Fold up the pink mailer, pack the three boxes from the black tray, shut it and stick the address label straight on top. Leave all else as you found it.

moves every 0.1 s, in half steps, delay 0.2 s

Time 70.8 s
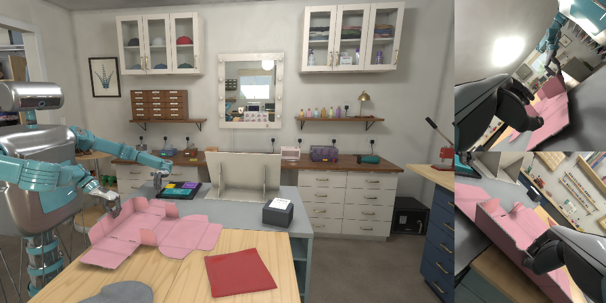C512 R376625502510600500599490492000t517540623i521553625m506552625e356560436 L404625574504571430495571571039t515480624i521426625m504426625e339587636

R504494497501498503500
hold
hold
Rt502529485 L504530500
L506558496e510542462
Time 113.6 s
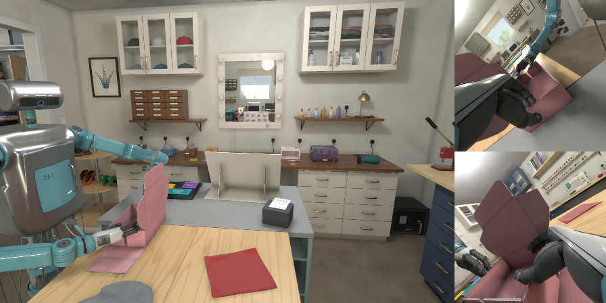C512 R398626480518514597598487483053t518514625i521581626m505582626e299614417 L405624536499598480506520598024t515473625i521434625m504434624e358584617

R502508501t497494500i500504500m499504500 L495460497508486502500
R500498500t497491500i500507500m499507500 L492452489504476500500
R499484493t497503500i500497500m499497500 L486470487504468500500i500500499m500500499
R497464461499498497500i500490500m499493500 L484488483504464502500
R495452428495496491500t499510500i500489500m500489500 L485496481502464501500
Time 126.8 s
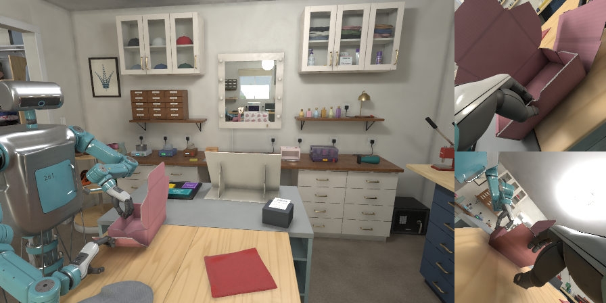C512 R396633441523562576518421559062t515509624i521585626m504585625e325601417 L384631511507600499401507516000t515459624i520447625m506448625e360597588

R507460548502488501500
R508466555503488499500e510500507
R509472558503490499500
R506480561500494500500
R505486563
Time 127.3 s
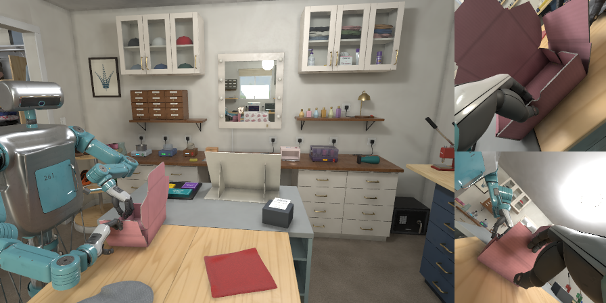C512 R399623454515561578512421560062t515509624i521585626m504585625e326602419 L384632511507600499401507516000t515459624i520447625m506448625e360597588

R503492557
R504496551
R503502548496500500500i500501500
R504506546488500501500t500499501i500503500m500501500
R501510538480500504500t500498501i500505500m500502500
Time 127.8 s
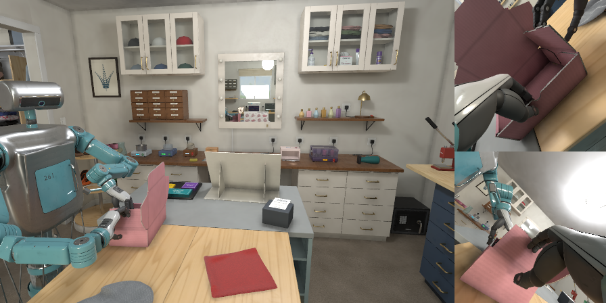C512 R400620471513562578510421561062t515509624i521584626m504585625e325606423 L384632511507600499401507516000t515459624i520447625m506448625e360597588

R502512528475500506500t500498500 Lt504470485i499520490m499515492
R501512521471500504500i500504500
R502512519471500504500t500498499i500503499m500502500
R502514519469500505500i500500499 Li498519490m500513492
R501514516466500506500t500499500i500499500m500503500e514476485
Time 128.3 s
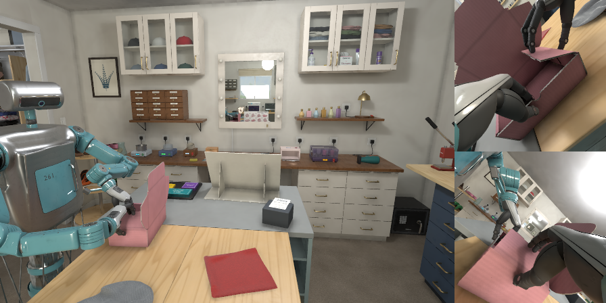C512 R400622478511575565512434574067t515506625i521589626m504587625e326605423 L384631511507600499401507516000t515459624i521447625m505449625e360597588

R500514513465500507500
R501516512465500507500t500502500i500498500m500500501 Li497517492m498516490
R502516510469500505500t500503500
R501516507471500504500t501509500i500495500m500497500 Li498518491m498515491
R502518505473500505500 Li501523488m501512494
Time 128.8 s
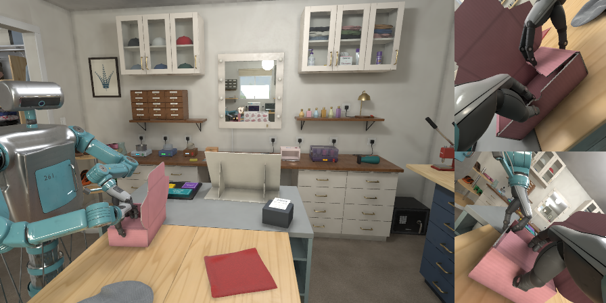C512 R400626481506592539515460590070t515504624i521589625m504589625e330600420 L384631511507600499401507516000t517460624i522447625m507449625e360597588

R501518507475500506500t500508500i500496500m500496499
R502518505478500505500t500509500i500495500m500495500 Li499520489m501512493
R501518503479500503500t501510500i500495500m500495500 Li498518490
R501518503480500504500t501511500i500495500
R502520501482500505500t501511500i500496500m500496500 Li498518491m500513492
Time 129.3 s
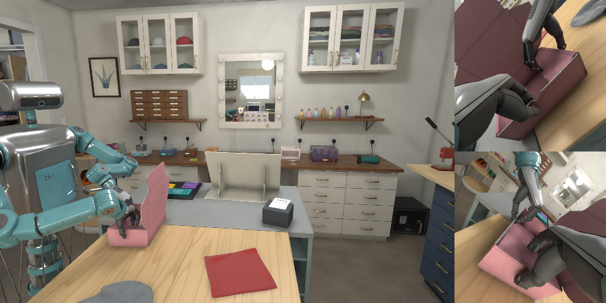C512 R400631481502599514516486598059t515510624i521582625m504585625e335595422 L384631511507600499401507516000t516459624i522447625m505449625e360597588

R501518498485500504500i500496500m500496500
R501516498487500503500t500511499i500496500m500496500
R501516498490500502500t500511499i500494500m500495500 Lt503470485i499521490m499515492
R501514498493500501500t501512498i500494499m500495499
R500512496495500502500t501513498i500493499m500495499
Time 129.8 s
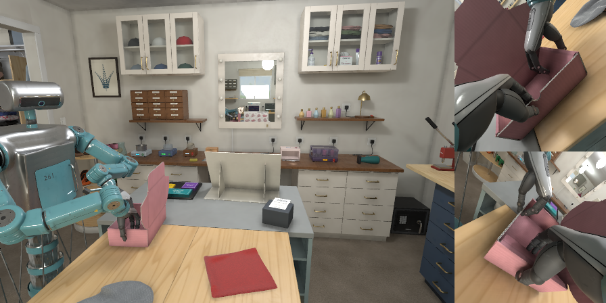C512 R400635480500600500517500599049t515515624i521577625m504581625e337594423 L384632511507600499401507516000t516459624i519447624m506448625e360597588

R500510496t501514498i500493499m500495499 Li498518491m500514492
R500510496497498501500t501514498i500492499m500495500 L498506499
R500510496t501514498i500492499m500495500
R500508496503500499500t501515497i500492498m500495499 Li499520489m501512493
R500506496507500499500t501515497i500491498m500495499
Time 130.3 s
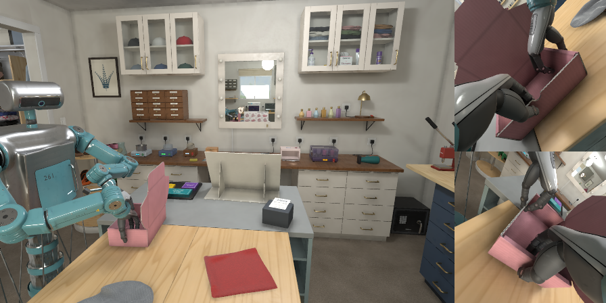C512 R400637478499600494517506598035t515523623i521571625m504574624e338593424 L384631510507600499402507516000t515459624i520447625m504449625e360597588

R500506496512500499500t501515496i499491498m500495499
R500506496514500498500t501515496i499491498m500496499 Li498518491
R501506494519500498500t501516496i499490498m500495500
R501508489524500496500t501516496i500489497m500495499
R501508489527500495500t502517495i500488496m500493498 Lt503470485i499520490
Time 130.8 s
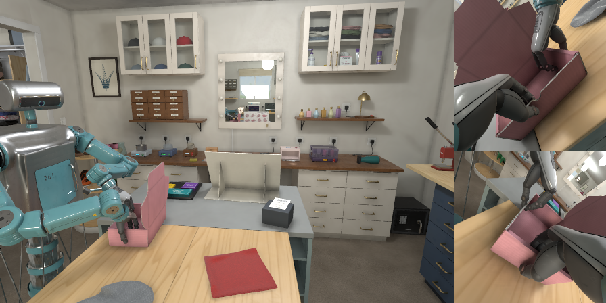C512 R400638477501600502517498599023t515530623i521566624m504569624e335595422 L384631511507600499401507516000t516459624i521447625m504449625e360597588

R501508489527500495500t502518495i500486496m500492498
R502508492520500496500i499485495m500491497
Rt502518495i499484495
Rt502517494i499482494m501490496 Li498519491
hold
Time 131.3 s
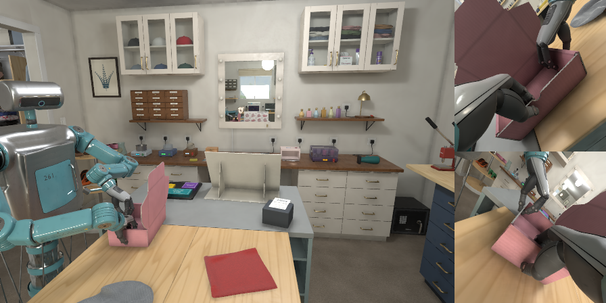C512 R400638476504598520516479597019t515533622i521566625m504569625e331598421 L384631511507600499402507516000t515459624i521447625m504449625e360597588

Rt502520493i499483494m500490497
hold
Rt502521492i499484494m500491497
Rt502522491i500484494m501491497
Rt503522491i500486494
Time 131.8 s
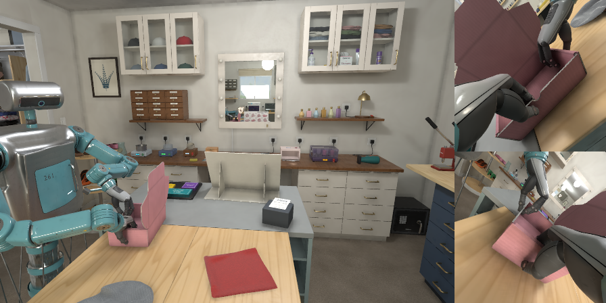C512 R401639475504598521516479596005t515539621i520557623m504560623e331599420 L384632511507600499401507516000t515459624i521447625m504449625e360597588

Rt503523490i500485494m500493498
Rt503524490i499484494
Rt501513495i499491497m500496499
Rt500501499i499499499m500500499
Rt500499499i500501499m501501499
Rt500499500i500502500m500502500
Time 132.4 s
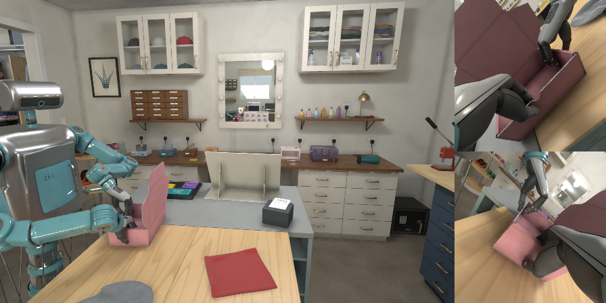C512 R401639475504598521516479596005t515538622i521557624m504560624e331599420 L383631511507600499401507516000t515459624i521447625m504449625e360597588

Rt500499500i500502500m500502500
Rt500499500i500503500m500503500
Rt501499500i500502500m500502500
R500500500i500501500m500501500 Lt502470485i498520490
Ri500499500
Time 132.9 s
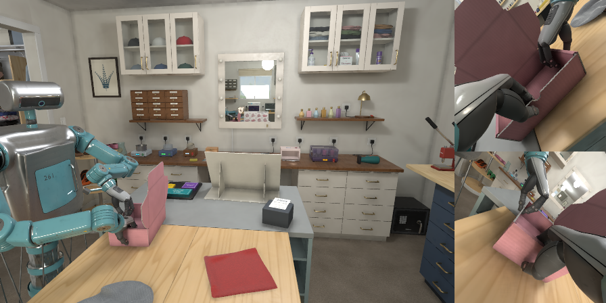C512 R401639475504598521516478596013t514534622i521561623m505563623e331599421 L384631511507600499401507516000t515459624i521447625m504449625e360597588

hold
Rt501501499 Li497518491
hold
R499482497497496501500t500502499i500499500m500499500
R499442493493490501500
R500414487493488501500
R499414475t500499501i500501500
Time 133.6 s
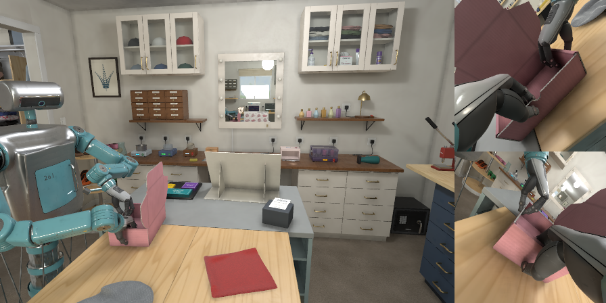C512 R400638475503598521515479597012t515534622i521559623m505563623e331598420 L384631511507600499401507515000t516459624i523447625m504449625e360597588

R497436474499498502500
R499468484t500498501
Rt500496501i500503501m500502501
R502500501t500495502i500504502m500503502
Rt500495502i500504502
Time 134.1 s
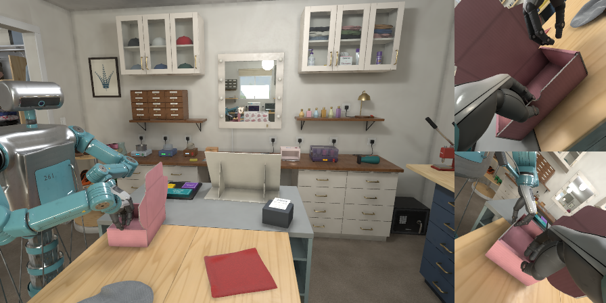C512 R400620470502598517510482598013t515534622i521560623m505562623e334591417 L384631510507600498401507516000t516459624i523447625m504449625e360597588

Ri500503501m500502501
hold
R498512499t500499500
R497524496i500501500
R500526496
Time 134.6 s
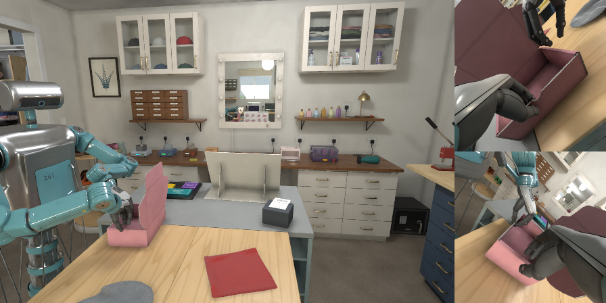C512 R400621470502598518510482598023t515528624i521566625m505566625e334591417 L384631510507600498401507516000t516459624i523447625m504449625e360597588

R501520498
R501516498
R500522496m499501501
R500528496497500501500
R500532496m499502502
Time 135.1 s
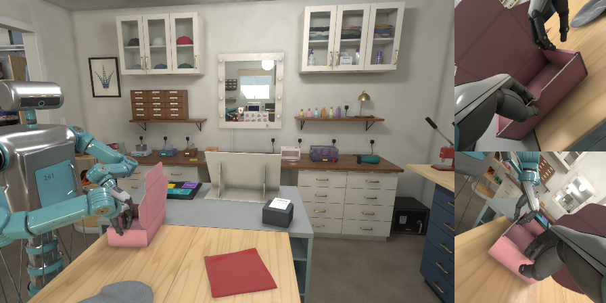C512 R400624470502598519509481598023t515528624i521566625m505565624e333592417 L383631510507600498401507516000t516459624i523447625m504448625e360597588

R500532496
hold
Rm499502503
Rm499503504
R501530494
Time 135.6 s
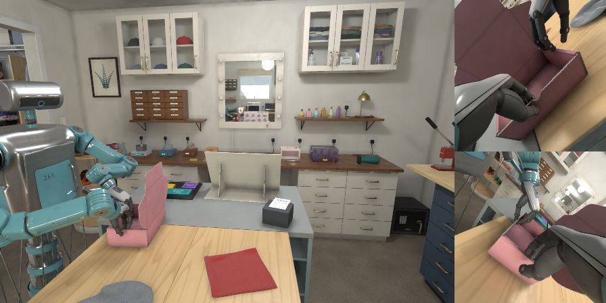C512 R400625470503598520509480598023t515528624i521566625m504565623e333593417 L383631510507600498401507516000t516459624i523447625m504448625e360597588

hold
R499526493t500497500i501504500m499506504e498498495
R493494488494506504500t500491500i501511500m499514504
R486454484496512505500t500486500i501518500m499520504
R481438493500522500500t501485500i500516500m499522501
R477448502501530498500i499508500m501508498
R476466508503534499500m501500498 L501502507502498501500
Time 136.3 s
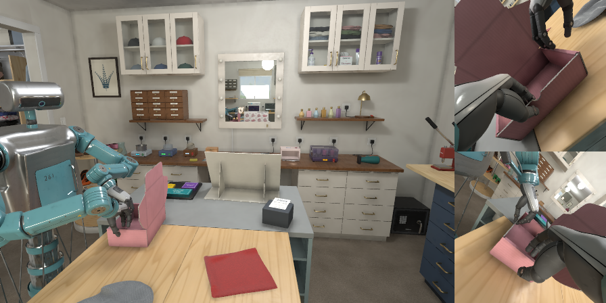C512 R398618468503598518515482597049t515517624i522580625m503582628e330590411 L384631510507600498401507516000t516459624i523447625m504449625e361597588

R478474509504536500500t500498500m501496499 L504498515502496501500
R479476510504536500500i500499500 L505496531
R479476512503536499500 L504496546499502502500e498488550
R477478511503536499500 L505500558499504502500t501471485i497518490m501514492
R477478511504536497500 L507500563500504500500
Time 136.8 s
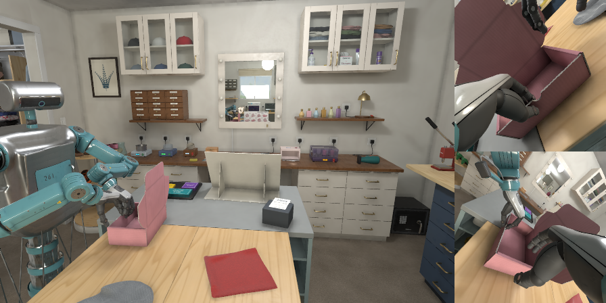C512 R392611470510598518542479588061t515509624i521585625m504585626e321590405 L384631514507600499401507514000t516459624i523448625m504448625e360597590

R479478512505536498500 L506500561500504500500
R479478512505534498500 L507500555500504500500t502471486i499520490
R488486507503522499500 L504500542
L502500528500502500500t502476490i500517492m500512494
R500502500 L503502513t500491497i500506497m500505498
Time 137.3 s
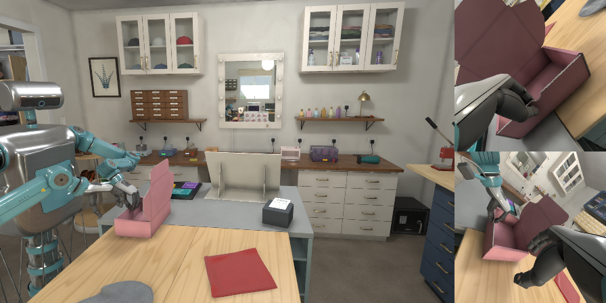C512 R387604473517597517568476569061t515509624i521584625m504585626e315589400 L385631529506600499402506518000t515459624i520448624m505448625e357594608

R500502500 Lt500500499i501499500m500499500
L499502502501500498500t500501500i501498500
Lt500501500i500498500m500498500
Lt500501500i500498500m500498500
L500498500t500504500i500495500m501494500
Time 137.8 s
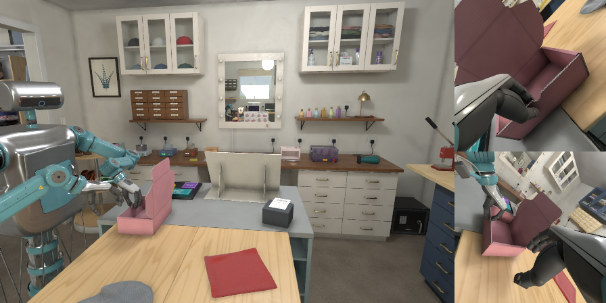C512 R386604473518597517571476566061t515509624i521584625m504585626e314589400 L386631533507600499402507519001t515462624i520446625m505447625e355593612

L501474498t500511500i501489501m500488500e513484497
L501448498m500489500
L500434500i501493500
L501436503t501500500i501500500m499500500
L510456525502514501500t501504500i500496500m499496500
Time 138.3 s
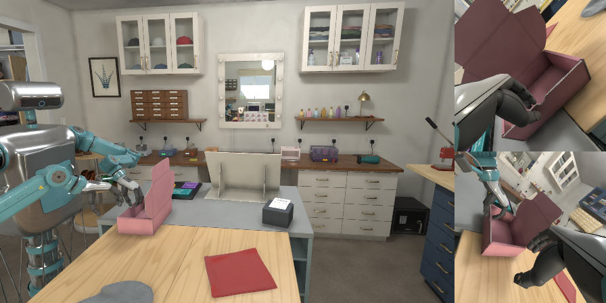C512 R386604473518597517571476566061t515509624i521584625m504585626e314589400 L386626533507600499402507519020t515471624i520436625m505436625e357590611

L524478552504528500500t500510500i500490500m500490500
L531490569505534498500t500515500i500485500m500485500
L531492569505536498500t500517500i500483500m500483500
L529492568505536498500t500518500i500483500m500483500e452450579
L531492569505536498500t500518500i500482500m500482500
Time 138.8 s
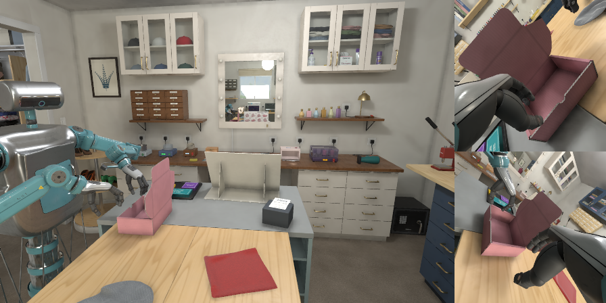C512 R386604473518597517571476567061t515509624i521584625m504585626e314589400 L390616542508600500407507535041t515481624i521425625m504425625e354582623

L531492569505536498500t500516500i500486500m500484500
L531492569505536498500i500491500
L529492568505536498500i500496500
L532492567504536497500
L532494562504536497500t500501500
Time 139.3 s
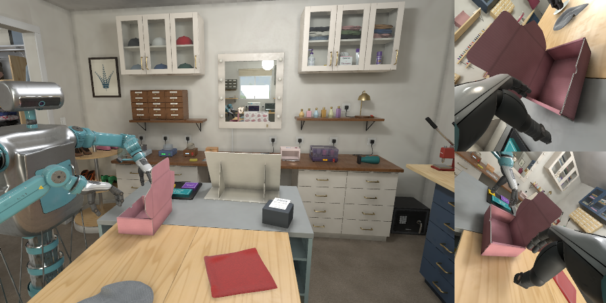C512 R386604473518597517571476566061t515509624i521584625m504585626e314589400 L398613561510600502424506564093t515507624i521399626m504399626e342571640

L531496560505536498500
L530498553505536498500
L530500548504536497500
L531502542504536495500
L531504537504536495500
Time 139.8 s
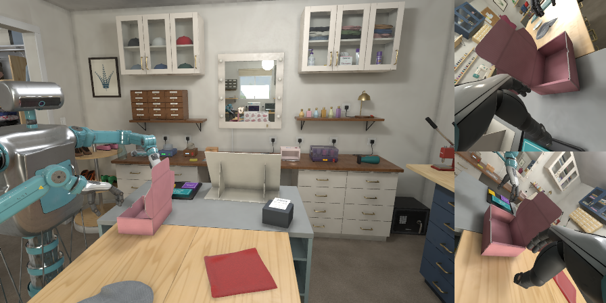C512 R386604473518597517571476566061t515509624i521584625m504585626e314589400 L407612578513599502452504588095t515509624i521398625m504398626e336566645

L532506536504538495500
L532506536504538495500
L532504536504536495500
L532506536504536495500
L533516543504536495500
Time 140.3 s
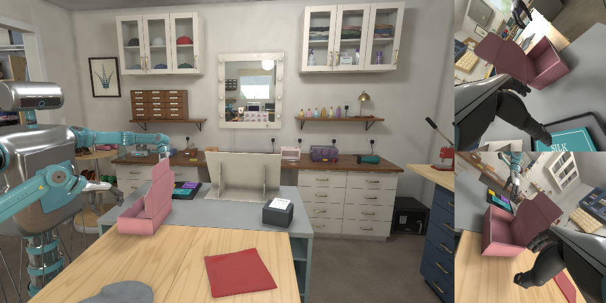C512 R386604473518597517571476566061t515509624i521584625m504585626e314589400 L415613587517599500481503598095t515509624i521398625m504398626e341568641

L533528552504534495500
L526548560504524497500
L517564562503514499500
L508548542503506499500
L503520517
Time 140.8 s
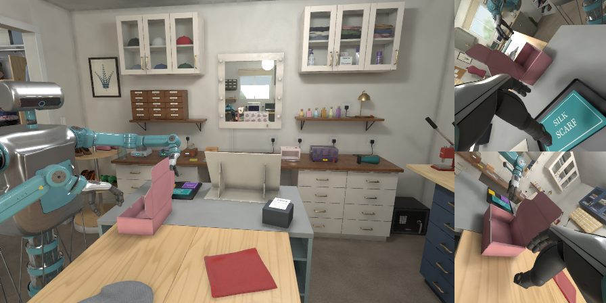C512 R386604473518597517571476566061t515509624i521584625m504585626e314589400 L423619600520598497511501599095t515509624i521398625m504398626e350571633

L501502503501500498500
hold
hold
hold
hold
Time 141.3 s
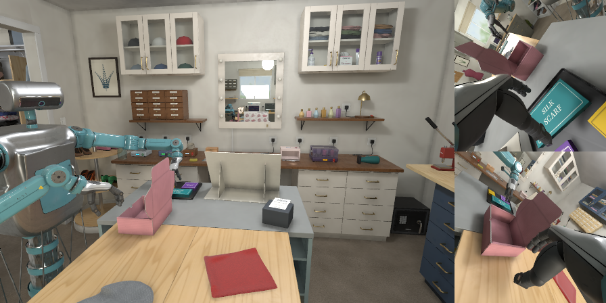C512 R386604473518597517571476566061t515509624i521584625m504585626e314589400 L424625605521598497514500599095t515509624i521398625m504398626e351573631

hold
L499498502
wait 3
L498534499e499506497
L496564500500498500500
L496564500
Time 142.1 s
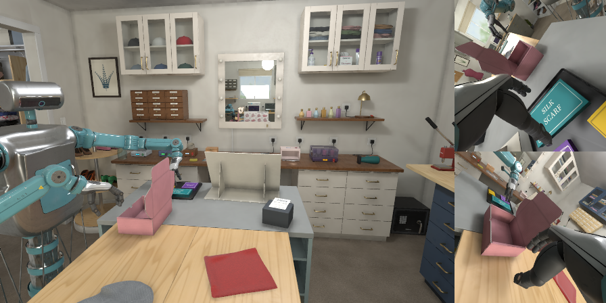C512 R386604473518597517571476566061t515509624i521584625m504585626e314589400 L424625605521598497514500599095t515509624i521398625m504398626e351573631

L497548501
L500534500
L500526500
L500514500
L499512502
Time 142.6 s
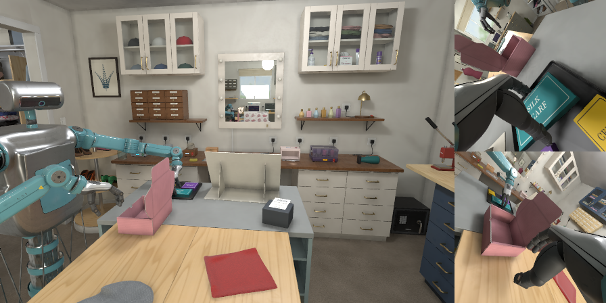C512 R386604473518597517571476566061t515509624i521584625m504585626e314589400 L423638606521598497513500599095t515509624i521398625m504398626e352578629

Lt501493501i500503500m500505500
Lt501488501i500509500m500511500
Lt502487501i500508500m500511500
Lt502488502i500493498m500505500
Lt502489501m500504500
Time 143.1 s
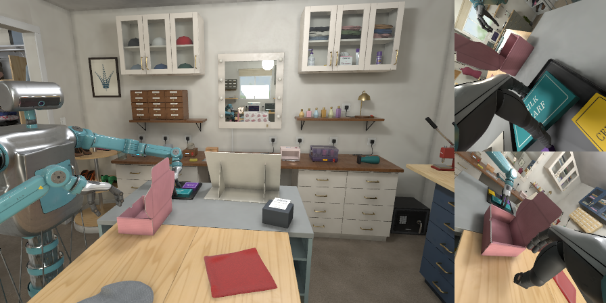C512 R386604473518597517571476566061t515509624i521584625m504585626e314589400 L423640606521598498513499599090t513508623i521403627m504403626e351578629

Lt502487501
Lt503492502i500508501
L498512495496502503500t502486503i500514502m500504499
Lt502479503i500515501m500506499
Li500509501
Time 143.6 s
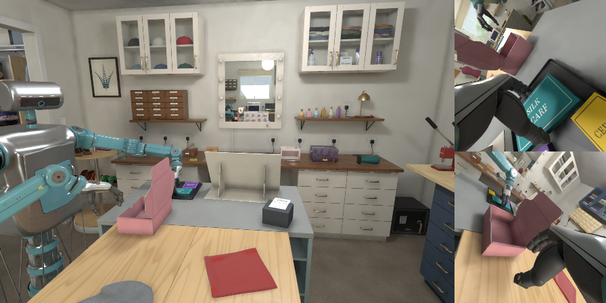C512 R386604473518597517571476567061t515509624i521584625m504585626e314589400 L423639606522598499512498599088t513507623i521399626m504409626e351578629

Lt503478502i500505500m500506500
hold
Li500505500
Lm500508499
Li500507500
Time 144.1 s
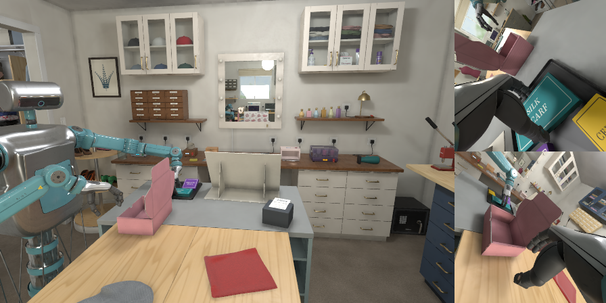C512 R386604473518597517571475566061t515509624i521584625m504585626e314589400 L423639605522598500512498599079t513504624i521410626m504410625e351578629

hold
hold
hold
Lt501482502
hold
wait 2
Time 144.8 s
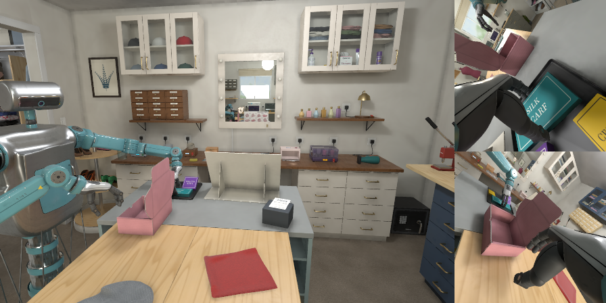C512 R386604473518597517571475566061t515509624i521584625m504585626e314589400 L424639605522598499512498599079t513504624i521410626m504410625e351578629

L499464502
L499418502
L496390494495496502500t502485500i500505500
L488396483496490503500t502491498i500504499m500501500e481458531
L481424471498478504500t501512498i500495499m500494501
